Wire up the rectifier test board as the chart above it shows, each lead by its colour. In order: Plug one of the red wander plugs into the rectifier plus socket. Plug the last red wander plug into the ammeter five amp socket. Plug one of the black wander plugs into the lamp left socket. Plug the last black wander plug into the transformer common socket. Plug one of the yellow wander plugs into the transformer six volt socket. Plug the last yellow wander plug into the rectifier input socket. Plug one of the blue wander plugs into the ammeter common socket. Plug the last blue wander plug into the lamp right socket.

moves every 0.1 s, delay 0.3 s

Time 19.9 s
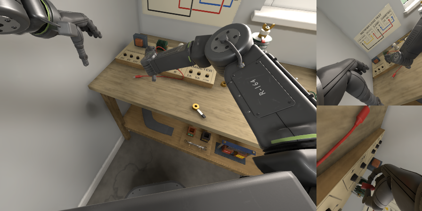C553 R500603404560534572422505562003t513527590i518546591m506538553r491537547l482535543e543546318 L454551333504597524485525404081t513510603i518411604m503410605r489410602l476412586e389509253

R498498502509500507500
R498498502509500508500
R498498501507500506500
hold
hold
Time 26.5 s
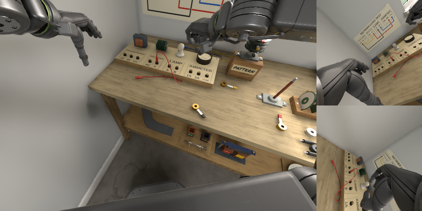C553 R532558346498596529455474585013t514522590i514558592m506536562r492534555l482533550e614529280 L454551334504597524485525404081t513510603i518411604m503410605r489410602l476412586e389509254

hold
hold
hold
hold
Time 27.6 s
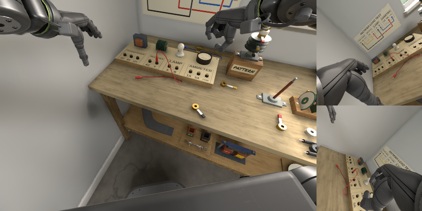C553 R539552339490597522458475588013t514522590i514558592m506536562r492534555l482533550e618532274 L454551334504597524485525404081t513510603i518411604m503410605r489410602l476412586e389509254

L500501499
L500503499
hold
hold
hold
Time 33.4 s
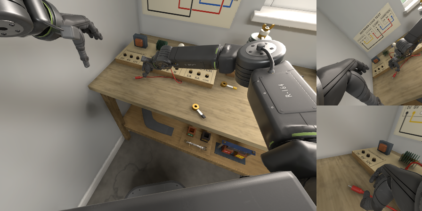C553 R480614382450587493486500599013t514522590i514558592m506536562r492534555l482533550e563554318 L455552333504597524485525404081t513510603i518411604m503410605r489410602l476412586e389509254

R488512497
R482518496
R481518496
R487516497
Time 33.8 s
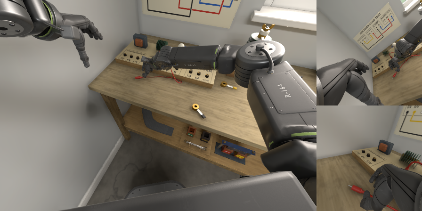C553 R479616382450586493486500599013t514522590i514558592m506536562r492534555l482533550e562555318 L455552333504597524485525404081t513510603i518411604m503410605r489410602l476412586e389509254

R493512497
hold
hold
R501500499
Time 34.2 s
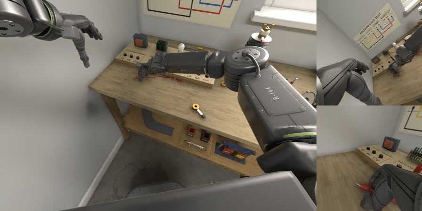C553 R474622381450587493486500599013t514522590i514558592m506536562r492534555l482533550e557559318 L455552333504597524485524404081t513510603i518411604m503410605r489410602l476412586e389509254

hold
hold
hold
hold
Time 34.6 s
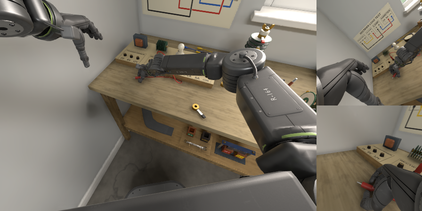C553 R474623381450586493486500599013t514522590i514558592m506536562r492534555l482533550e556560318 L455552333504597524485525404081t513510603i518411604m503410605r489410602l476412586e389509254

Rt500502500i500497500
Rt500505500i500495500
hold
Ri501495500
Ri501495500
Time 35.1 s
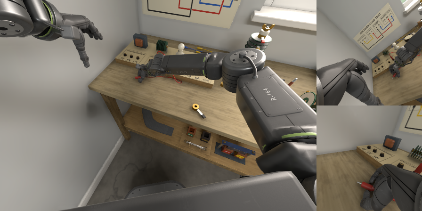C553 R474623381450587493486500599010t514523590i514555592m506536562r492534555l482533550e556560318 L455552333504597524485525404081t513510603i518411604m503410605r489410602l476412586e389509254

Rt500501500i500495500
Rt500502500i500495500
Rt501502499i501496498
Rt502511495i503489493m500500498r500500498l500500499
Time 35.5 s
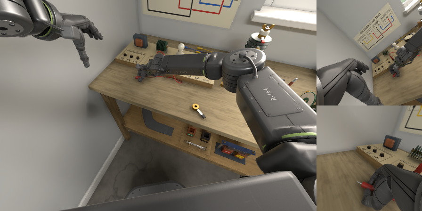C553 R474623381450587493486500599004t514526590i515550592m506536562r492534555l482533550e556560318 L455552333504597524485525404081t513510603i518411604m503410605r489410602l476412586e389509254

Rt503518489i504482487m500500497l501500498
Rt503520488i502481487r500500498
Ri499483488m500500497r500500498l501500498
Rt504520488i502482487m500500497r500500498l500500498
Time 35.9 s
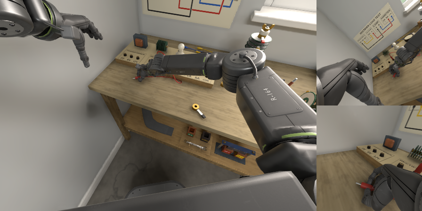C553 R474623381450587493486500599002t514527590i521547591m506536560r492534554l482533549e557560318 L455552333504597524485525404081t513510603i518411604m503410605r489410602l476412586e389509254

R501495499r500500498
R501491499m500500497r500500498l500500498
R501483499
R500478498m500500498r500500498l500501498
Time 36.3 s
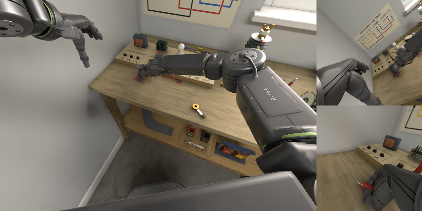C553 R474623381450587493486500599001t513528590i516547591m506536557r492534552l482533547e557560318 L455552333504597524485525404081t513510603i518411604m503410605r489410602l476412586e389509254

R500471498
R500468498m500501499r500500498l500501498e503481501
R501476498e503485500
R501486499e500491500
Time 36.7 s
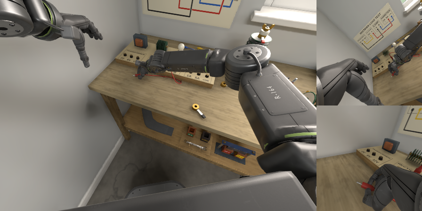C553 R474616381450586493486500599001t513528590i516547591m506536554r492534549l482534544e558556319 L455552333504597524485525404081t513510603i518411604m503410605r489410602l476412586e389509254

Rm500501499r500501499l500501499
hold
hold
hold
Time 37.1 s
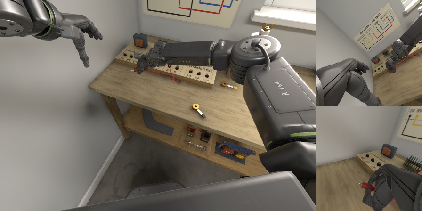C553 R474610381450587493486500599002t513528590i516547591m506537553r492534548l482534543e559552319 L455552333504597524485525404081t513510603i518411604m503410605r489410602l476412586e389509254

Rr499501499
R501490499
R501475499
R501460499
R501452498
R500449498
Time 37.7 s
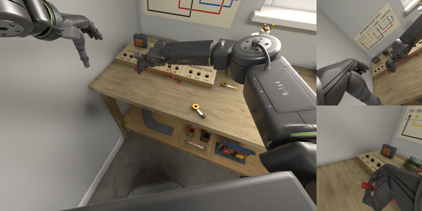C553 R474608381450587493486500599002t513528590i516547592m506538553r491536547l482535542e559551319 L455552333504597524485524404081t513510603i518411604m503410605r489410602l476412586e389509254

R500449498
R500457499
R501473499
hold
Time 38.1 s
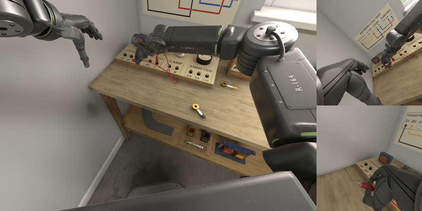C553 R474592381450586493486500599002t513528590i516547592m506538553r491536547l482535542e561543318 L455552333504597524485525404081t513510603i518411604m503410605r489410602l476412586e389509254

R501496499
hold
hold
hold
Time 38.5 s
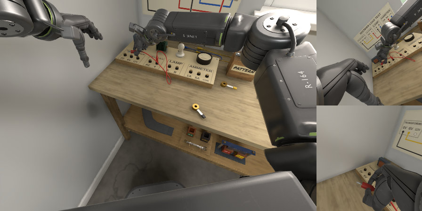C553 R474585381450586493486500599002t513528590i516547592m506538553r491536547l482535542e561540317 L455552333504597524485525404081t513510603i518411604m503410605r489410602l476412586e389509254

hold
R504498497
R519493492
R536488484
R552490478e552490485
R560495474e559493480
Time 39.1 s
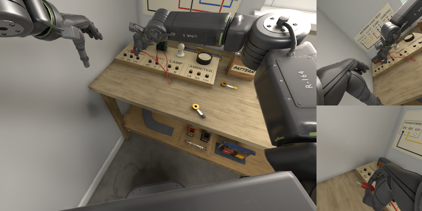C553 R474585380450586493486500599002t513528590i516547592m506538553r491536547l482535542e563539317 L455552333504597524485525404081t513510603i518411604m503410605r489410602l476412586e389509254

R562502473e558498477
R560506474
R552507477
R542507481
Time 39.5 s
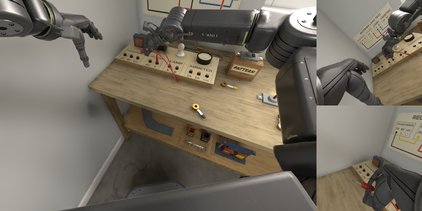C553 R490582374450586494486499599002t513528590i516547592m506538553r491536547l482535542e581536311 L455552333504597524485525404081t513510603i518411604m503410605r489410602l476412586e389509254

R527505487
hold
hold
hold
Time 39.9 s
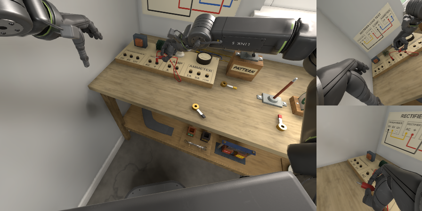C553 R507584367450586493486500599002t513528590i516547592m506538553r491536547l482535542e595538304 L454552333504597524485525404081t513510603i518411604m503410605r489410602l476412586e389509254

hold
hold
hold
R501480492
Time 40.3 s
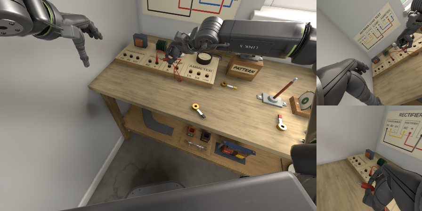C553 R509585366450586493486500599002t513528590i516547592m506538553r491536547l482535542e596538303 L455552333504597524485524404081t513510603i518411604m503410605r489410602l476412586e389509254

R502461486
R503445481t504520487i504481486
R503440479e507476487
R503439478e505475487
R503442480
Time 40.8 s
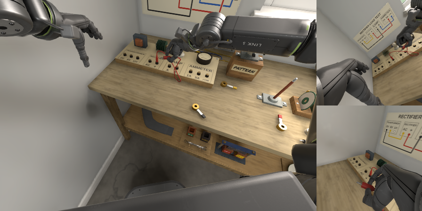C553 R509578364450586493486500599002t513528590i516547592m506538553r491536547l482535542e598535300 L455552333504597524485524404081t513510603i518411604m503410605r489410602l476412586e389509254

R502459485
R501478491
R500492496
hold
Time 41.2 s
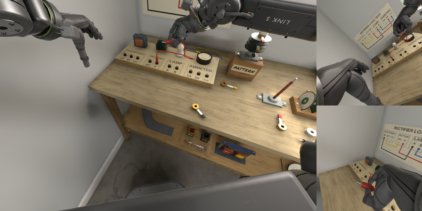C553 R510558358450586493486500599002t513528590i516547592m506538553r491536547l482535542e600528297 L454552333504597524485524404081t513510603i518411604m503410605r489410602l476412586e389509254

hold
hold
hold
hold
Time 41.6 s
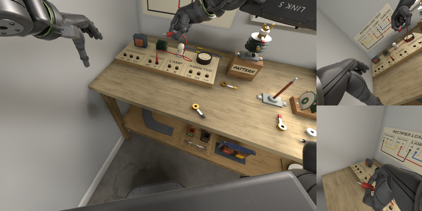C553 R510555356450586493486500599002t513528590i516547592m506538553r491536547l482535542e600527296 L454552333504597524485524404081t513510603i518411604m503410605r489410602l476412586e389509254

hold
hold
hold
hold
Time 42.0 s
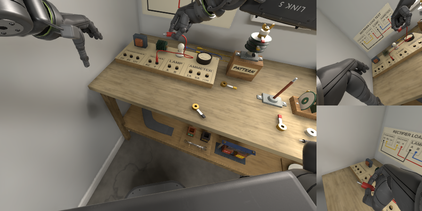C553 R510555356450586493486500599002t513528590i516547592m506538553r491536547l482535542e600527296 L455552333504597524485524404081t513510603i518411604m503410605r489410602l476412586e389509254

hold
hold
hold
hold
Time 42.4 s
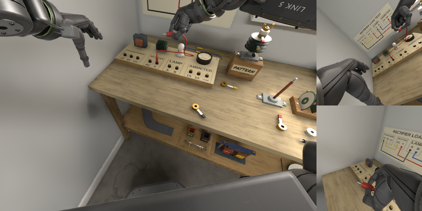C553 R510555356450586493486500599002t513528590i516547592m506538553r491536547l482535542e600527296 L454552333504597524485524404081t513510603i518411604m503410605r489410602l476412586e389509254

hold
hold
hold
hold
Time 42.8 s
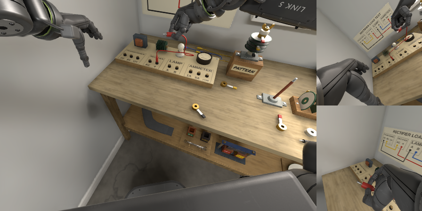C553 R510555356450586493486500599002t513528590i516547592m506538553r491536547l482535542e600527296 L454552333504597524485524404081t513510603i518411604m503410605r489410602l476412586e389509254

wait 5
R499499498499501501500
R494500496493504509500
R488501493486507519500
R485501491480510526500
R485499491477511528500
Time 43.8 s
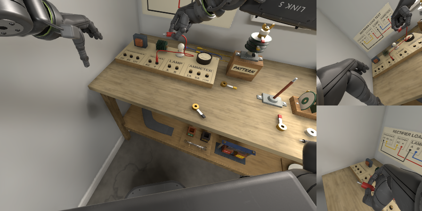C553 R510555356448585492487502599002t514528590i516547592m506538553r491536547l482535542e600527296 L454552333504597524485524404081t513510603i518411604m503410605r489410602l476412586e389509254

R486497493476512528500
R488496495475513528500e504511500
R489495496474513528500
R491494498474513527500
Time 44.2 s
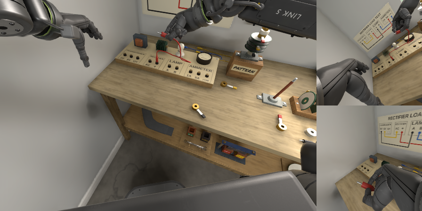C553 R504554353424562481495523597002t514528590i516547592m506538553r491536547l482535542e601532297 L454552333504597524485524404081t513510603i518411604m503410605r489410602l476412586e389509254

R494493500474514527500
R496493502474514526500
R498493504474514526500
R499494505473514525500
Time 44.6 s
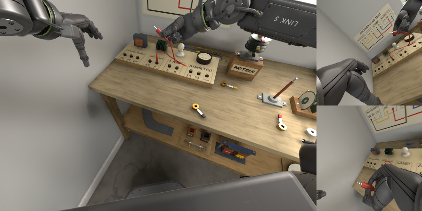C553 R500551353406529481498550587002t514528590i516547592m506538553r491536547l482535542e603535296 L454552333504597524485524404081t513510603i518411604m503410605r489410602l476412586e389509254

R501494507473514525500
R503495509473514525500
R505495511473514524500
R507496512473514524500e503504498
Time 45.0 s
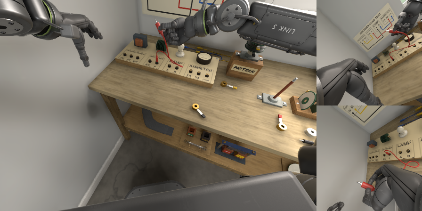C553 R499549355400496493493573568002t514528590i516547592m506538553r491536547l482535542e604539296 L454552333504597524485524404081t513510603i518411604m503410605r489410602l476412586e389509254

R509498513473514524500
R511499514473515524500
R513501515472515524500
R515503515472515524500
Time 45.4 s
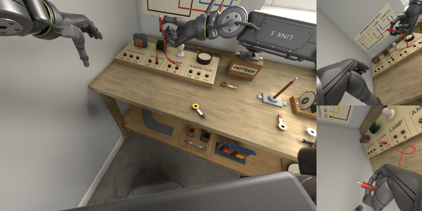C553 R502546360406470515479587545002t514528590i516547592m506538553r491536547l482535542e606541295 L455552333504597524485525404081t513510603i518411604m503410605r489410602l476412586e389509254

R516505516473515524500t504520488i505480485
R517507516473515524500
R519508517473515524500
R521510517473516524500t504521486i505479485
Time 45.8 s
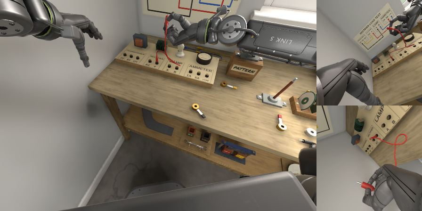C553 R507547366422454542460589522002t514528590i516547592m506538553r491536547l482535542e607542294 L454552333504597524485524404081t513510603i518411604m503410605r489410602l476412586e389509254

R522513516473516524500
R523515516473516524500
R524517515474517524500
R525519514474517524500
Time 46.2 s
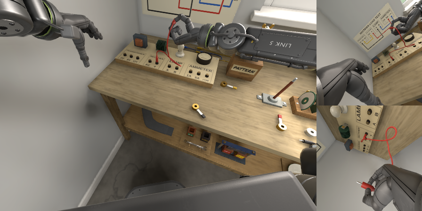C553 R514550373445453569438579505002t514528590i515547592m506538553r491536547l482535542e608542293 L454552333504597524485524404081t513510603i518411604m503410605r489410602l476412586e389509254

R526522512474518524500
R527524511475518524500
R528526510475518524500
R529527508476519524500
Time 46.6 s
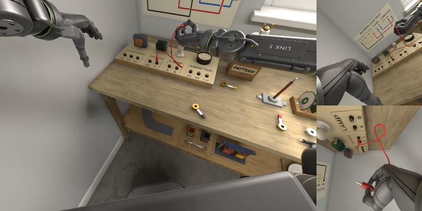C553 R523557379472465590419558497002t514528590i515547592m506538553r491536547l482535542e609542292 L454552333504597524485524404081t513510603i518411604m503410605r489410602l476412586e389509254

R529529506476519524500
R529530504476520524500
R529532502476521524500
R530534500477522524500
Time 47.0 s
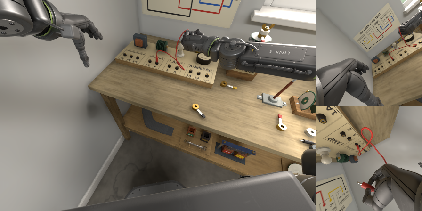C553 R534567383499488599406533503002t514528590i515547592m506538553r491536547l482535542e610545291 L454552333503597524485524404081t513510603i518411604m503410605r489410602l476412586e389509254

R530537498478523523500
R529541496479522523500
R525555495482519519500e500516502
R519566495487515515500
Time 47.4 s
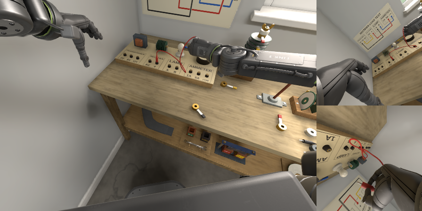C553 R544579383522518596403509521002t514528590i515547592m506538553r491536547l482535542e612548289 L454552333504597524485524404081t513510603i518411604m503410605r489410602l476412586e389509254

R511553496492510508500
R505530497496505504500
hold
hold
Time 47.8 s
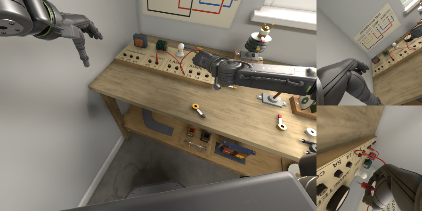C553 R552599382534539585408496539002t514528590i515547592m506538553r491536547l482535542e611554290 L454552333503597524485524404081t513510603i518411604m503410605r489410602l476412586e389509254

hold
hold
hold
hold
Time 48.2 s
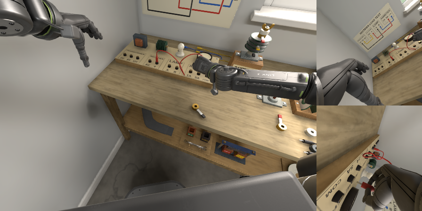C553 R552602381535541584409496540002t514528590i515547592m506538553r491536547l482535542e611555290 L454552333503597524485525404081t513510603i518411604m503410605r489410602l476412586e389509254

R500500499
R500502498
R499504498501500500500
R499506499
R499507499
R500507499
R500507499
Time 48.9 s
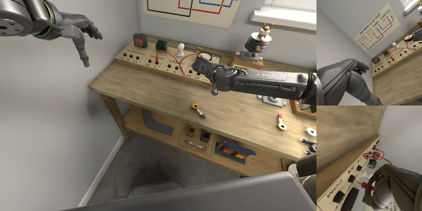C553 R552603381535540584408496540002t514528590i515547592m506538553r491536547l482535542e611556290 L454552333503597524485524404081t513510603i518411604m503410605r489410602l476412586e389509254

R500506499
hold
R500498499
hold
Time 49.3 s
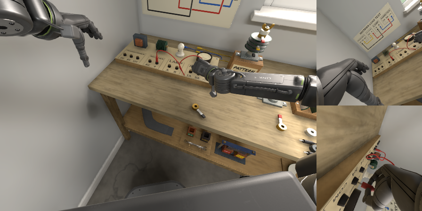C553 R552605381535540585409496540002t513528590i515547592m506538553r491536547l482535542e611558291 L454552333504597524485525404081t513510603i518411604m503410605r489410602l476412586e389509254

hold
hold
hold
hold
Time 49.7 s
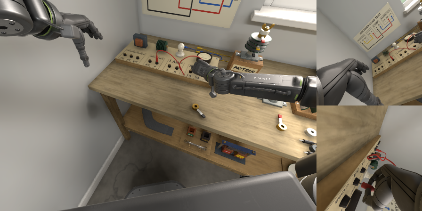C553 R552605381535540585409496540002t514528591i515547592m506538553r491536547l482535542e610558290 L454552333503597524485524404081t513510603i518411604m503410605r489410602l476412586e389509254

R500501499t504524484i506477482
R501503499500500501500t504526482i506476480
R501506498501500503500i506476479
R501508498502500505500
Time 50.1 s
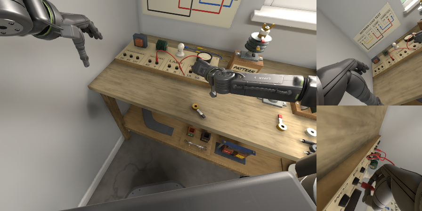C553 R552605381535540585409496540002t514528591i515547592m506538553r491536547l482535542e611558290 L454552333503597524485524404081t513510603i518411604m503410605r489410602l476412586e389509254

R501509499503500507500
R502509499503500507500
R502510499502500506500
R502511499
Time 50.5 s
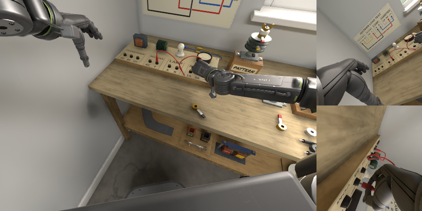C553 R552606382534540585409492540001t513529590i515547592m506538553r491536547l482535542e611560290 L454552334504597524485525404081t513510603i518411604m503410605r489410602l476412586e389509254

hold
hold
R501506500
hold
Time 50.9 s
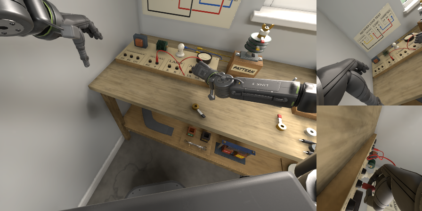C553 R553608382531540586410485540001t511529590i515548592m506538553r491536547l482535542e611562290 L454552334504597524485525404081t513510603i518411604m503410605r489410602l476412586e389509255

hold
R501501499t507520487i505480485
R500497499500500500500t502507497i501492496
Rt500499500i500500501
R500497499i500501500
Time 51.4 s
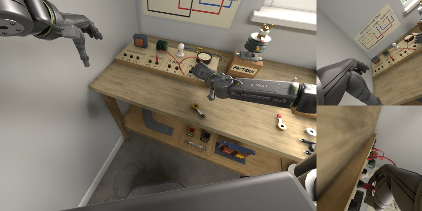C553 R553608382531540586410485540001t511529590i515548593m506538553r491536547l482535542e611562290 L454552334504597524485525404081t513510603i518411604m503410605r489410602l476412586e389509255

R501498499t500499500i500502500
Rt500498499i500502499
Rt500495499i499506499m500500501r500499501l500500501
R500499498t501491500i499510498m500499505r500498503
R498496493t502495500i499508499m500498506r500499505l500499503
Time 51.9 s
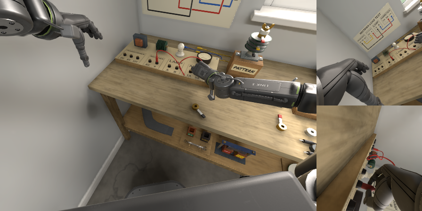C553 R552607381531540586410484540005t511527591i515550593m506538553r491536547l482535542e611562289 L454552334503597524485524404081t513510603i518411604m503410605r489410602l476412586e389509254

R495491487i500503500m500499506l501498505
R493474480t502501500m500500505r500500502
R493456475r500501503l500500502
R494442476l500500501
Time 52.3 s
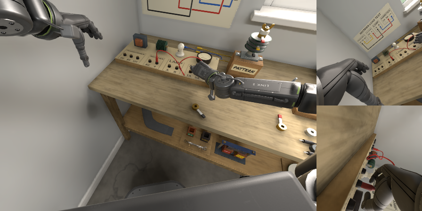C553 R552607380531540586410485540015t512520590i514559591m506536558r491534550l481534545e612561288 L454552333503597524485524404081t513510603i518411604m503410605r489410602l476412586e389509254

R497435480r500500502l500500501e512475485
R499432487l501499502e509474486 Le500499500
R501430491r500499501l500500501e508475487
R502430494l500500501e505477490
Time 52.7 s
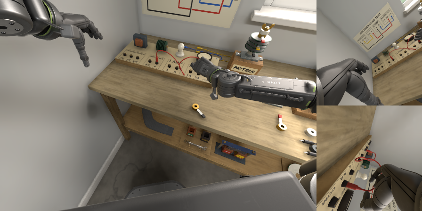C553 R550593373531540586410484540014t514521590i514558592m506537562r491535554l482533548e616555283 L454552333503597524485524404081t513510603i518411604m503410605r489410602l476412586e389509254

R504429496r500500501l500500501
R505430498r500500501
R505432499
R505441500
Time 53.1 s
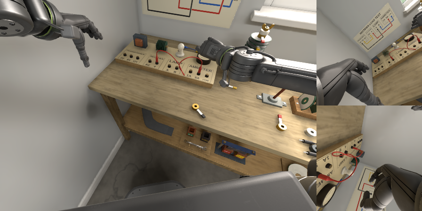C553 R550570370531540586410485540014t514521590i514558592m506537562r491534555l482533549e618547279 L454552334504597524485524404081t513510603i518411604m503410605r489410602l476412586e389508254

R503452501
R502469501
hold
hold
